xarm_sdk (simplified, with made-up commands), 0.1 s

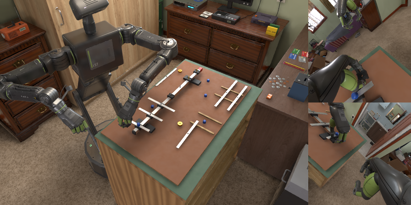R 403 -311 1011, 0 1 -100, 90 43 0, 15, tips 18 26 107, 17 68 107, 6 43 74, -10 40 66, -21 39 60. L 455 -86 950, 0 0 -100, -20 98 0, 23, tips 15 -26 124, 24 -64 125, 7 -65 125, -10 -40 60, -21 -39 55. Base. Camera 1237 -466 1926, -58 42 -70, 61 79 -3
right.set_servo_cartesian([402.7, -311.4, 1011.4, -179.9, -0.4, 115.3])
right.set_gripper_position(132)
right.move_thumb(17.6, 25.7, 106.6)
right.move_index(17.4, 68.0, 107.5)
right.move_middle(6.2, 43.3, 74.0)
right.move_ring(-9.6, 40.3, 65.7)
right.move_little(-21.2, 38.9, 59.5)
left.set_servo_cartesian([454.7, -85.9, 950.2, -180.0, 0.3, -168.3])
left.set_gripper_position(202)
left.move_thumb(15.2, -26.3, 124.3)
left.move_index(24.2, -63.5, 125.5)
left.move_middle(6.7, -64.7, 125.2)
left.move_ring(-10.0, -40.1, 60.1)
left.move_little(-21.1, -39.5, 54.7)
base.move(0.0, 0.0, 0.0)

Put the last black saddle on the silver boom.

right.set_servo_cartesian([402.6, -310.9, 1011.6, -179.9, -0.3, 115.3])
right.set_gripper_position(135)
right.move_thumb(17.5, 25.4, 107.2)
right.move_index(17.4, 68.0, 107.4)
right.move_middle(6.2, 43.4, 73.7)
right.move_ring(-9.7, 40.0, 64.9)
right.move_little(-20.7, 39.4, 59.7)
left.set_servo_cartesian([448.4, -32.4, 966.2, -180.2, 0.0, -168.1])
left.set_gripper_position(74)
left.move_thumb(17.2, -45.9, 119.0)
left.move_index(22.5, -52.8, 122.3)
left.move_middle(6.1, -55.8, 122.0)
left.move_ring(-10.0, -41.1, 57.1)
left.move_little(-21.1, -40.5, 52.7)
